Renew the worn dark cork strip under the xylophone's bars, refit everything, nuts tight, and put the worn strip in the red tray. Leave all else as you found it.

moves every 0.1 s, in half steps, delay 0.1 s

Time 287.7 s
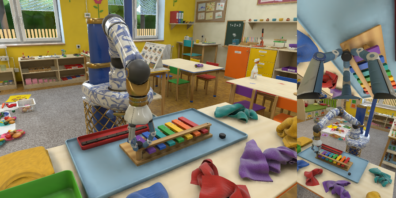C520 R490597404500600500541500591024t500480646i518510646m483510646e461504473

R500500500500584500500i494497498
R500500500500604500500
R500502500500608500500t500505498m506495497
R500502500500610500500i493498497
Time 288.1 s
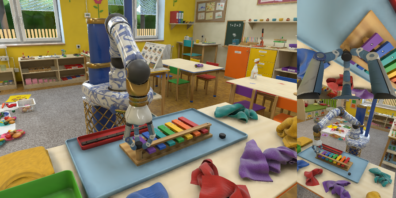C520 R490597404500600500586500552024t500481646i518510646m483511646e466503474

R500502500500608500500
R500502500500608500500
R500500500500608500500
R500500500500608500500
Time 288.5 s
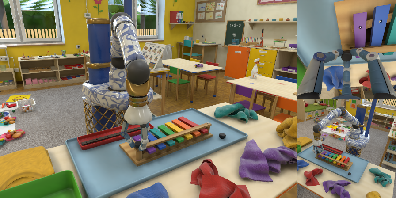C520 R490597404500600500597500474024t500481646i518510646m483510646e471502476

R500502500500608500500
R502502501500608500500
R500500500500608500500
R500500500500608500500
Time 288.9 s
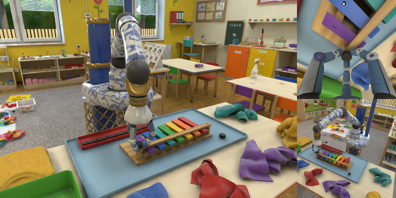C520 R490597404500600500549500413024t500480646i518510646m483510646e476503477

R500500500500610500500
R500500500500608500500
R500502500499608502500
R500502500499608502500
